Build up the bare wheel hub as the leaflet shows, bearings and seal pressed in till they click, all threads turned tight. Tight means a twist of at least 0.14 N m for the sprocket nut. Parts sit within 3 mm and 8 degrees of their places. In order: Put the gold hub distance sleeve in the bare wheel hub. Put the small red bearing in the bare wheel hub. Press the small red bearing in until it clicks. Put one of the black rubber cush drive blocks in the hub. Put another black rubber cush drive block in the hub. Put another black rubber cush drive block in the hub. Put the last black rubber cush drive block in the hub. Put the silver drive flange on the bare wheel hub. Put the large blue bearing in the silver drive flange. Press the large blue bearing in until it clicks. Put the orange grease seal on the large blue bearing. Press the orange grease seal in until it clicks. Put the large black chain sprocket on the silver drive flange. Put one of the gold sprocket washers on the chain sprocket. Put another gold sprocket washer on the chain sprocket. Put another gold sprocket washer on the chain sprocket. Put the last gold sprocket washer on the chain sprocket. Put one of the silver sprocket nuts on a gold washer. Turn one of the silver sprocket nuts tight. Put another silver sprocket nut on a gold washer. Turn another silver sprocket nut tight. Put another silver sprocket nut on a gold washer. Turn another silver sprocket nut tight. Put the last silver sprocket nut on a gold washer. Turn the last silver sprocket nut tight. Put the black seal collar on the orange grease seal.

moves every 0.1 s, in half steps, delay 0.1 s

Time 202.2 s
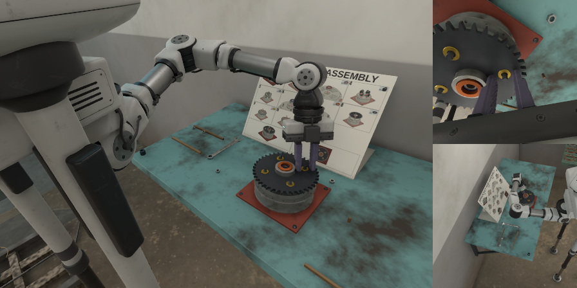C533 R550598366500596473600500497024e472533427

R500472500
R500478500
hold
hold
hold
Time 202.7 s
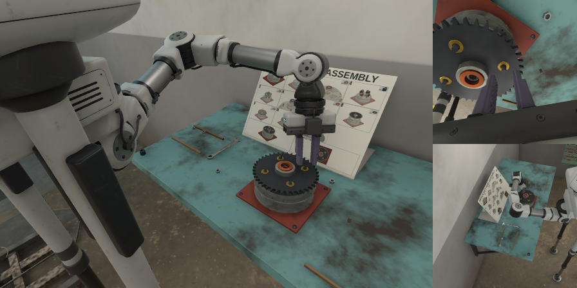C533 R550593366500596473600500497024e472531427

R518490505502512496500
R536482513506526492500
R566486522513548489500
R585500528517566486500
R590526530521580486500
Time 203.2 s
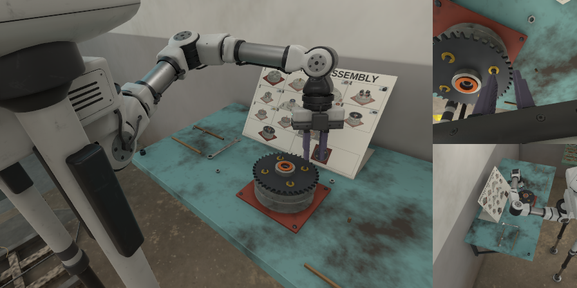C533 R559591369499598479596495474024e481532422

R580552529523586487500
R557576521522584489500
R534590516520576493500
R515580510516556495500
R506560506511536497500
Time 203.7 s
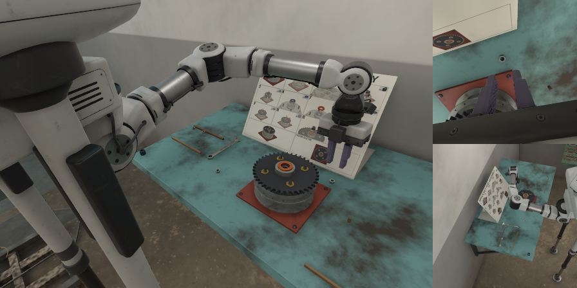C533 R574607374499600497557498418024e494541416

R502532501
R500514500501506498500
hold
hold
hold
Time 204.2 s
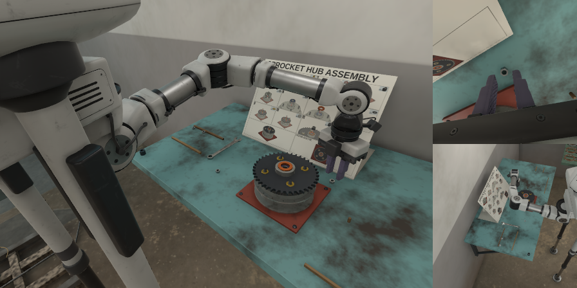C533 R574613375501600500547500412024e494543416

R500510500500524500500
R499520502500548500500
R499530502500554500500
R499530502500542500500
R498526499500524500500
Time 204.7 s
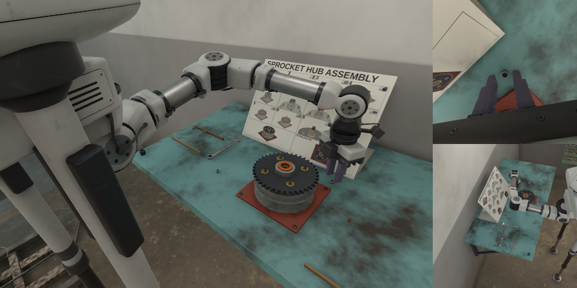C533 R574617375501600500520500402024e494546416

R498520499
R500512500
hold
hold
R500502500500500500476
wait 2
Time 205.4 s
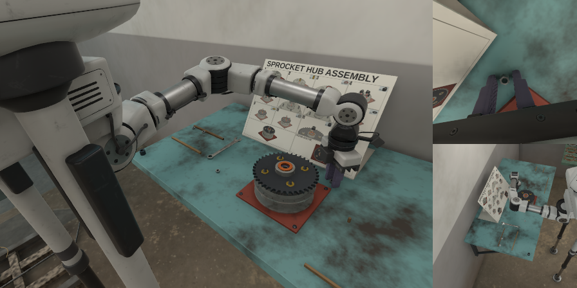C533 R574620375501600500513500401024e495548416

hold
hold
hold
R500490500500494500500
R500466500500486500500
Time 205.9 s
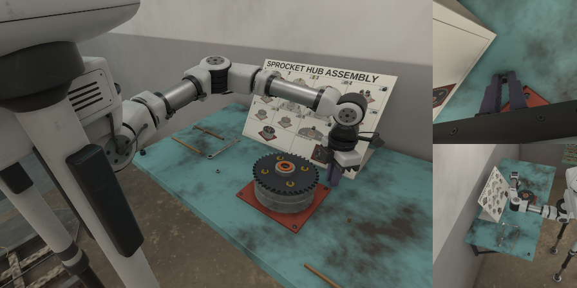C533 R574620375501600500513500401012e494547416

R496434498500464500500
R487408495502432501500
R471398491500406500500
R451406485500396500500
R432428479500394500500
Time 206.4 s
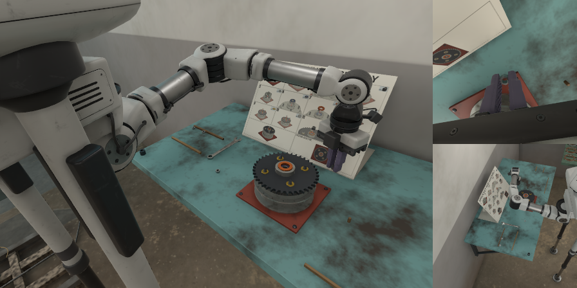C533 R570601374501600500561499421012e489533417

R411452471500394500500e448456520
R411478471500408500500e451490528
R428502477499434502500e464504524
R457514488499462502500
R480510494499484502500
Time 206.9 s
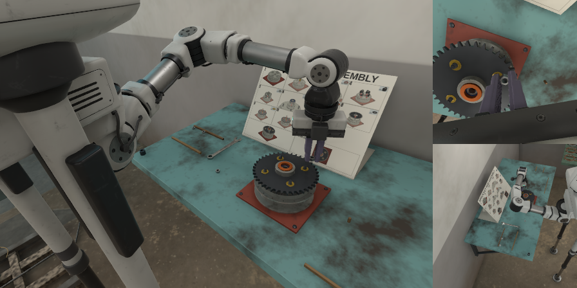C533 R551593367501600501599499484012e479528422

R495504497
hold
hold
hold
R500504500
R500508500
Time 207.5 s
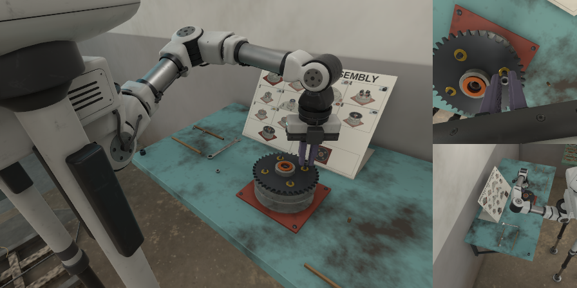C533 R550594367500600500599500487012e479528422

R498510499
R500510500
R500508500
R500508500
R500506500
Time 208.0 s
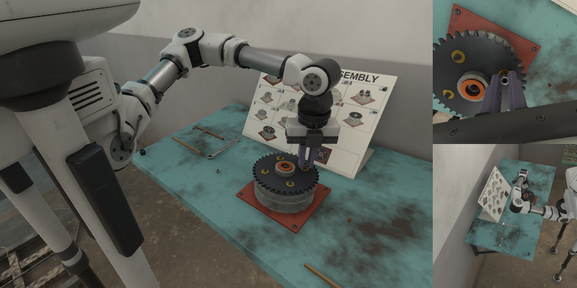C533 R550596367500600500599500487012e479529423

R500506500
hold
hold
R500502500500544500500
R500502500500586500500
R500502500500610500500
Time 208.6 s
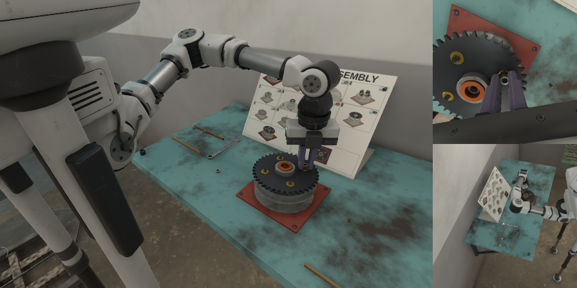C533 R550597367501600500595500469012e479531423

R500500500500612500500
R502500501500614500500
R502500501500612500500e503530506
R502500501500612500500
R502500501500612500500
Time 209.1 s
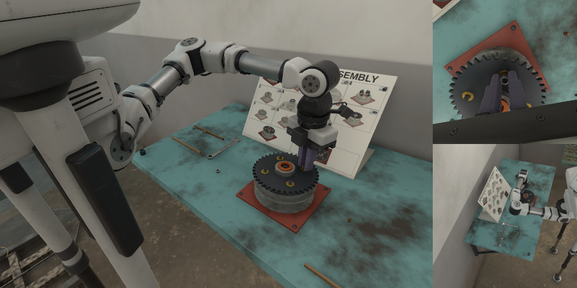C533 R550597367501600500528500404012e480538425

R502500501500612500500
R502500501502612501500
R502500501502612501500
R502500501500612500500
R502500501500612500500e504524502
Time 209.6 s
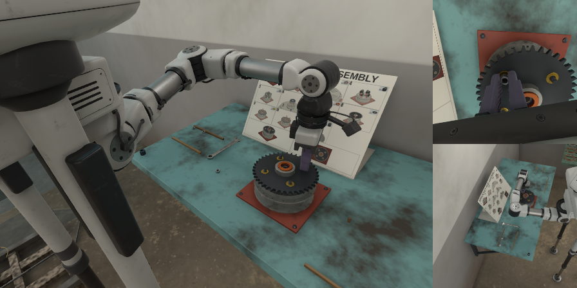C533 R550597367501600500435500424012e480542426

R503500499500612500500
R503500499500612500500
R503500499502612501500
R503500499502612501500
R503500499500612500500
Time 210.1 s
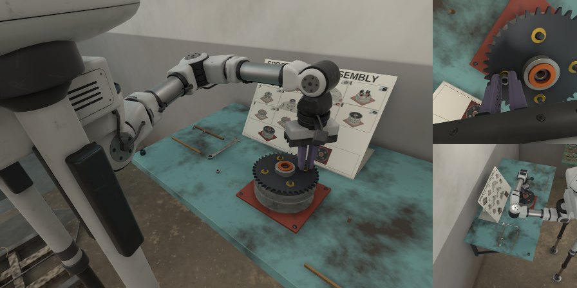C533 R550597367500600500401500511012e481547426

R503500499500612500500
R503500499500612500500e505518498
R503500499499612502500
R503500499499612502500
R503500499500612500500
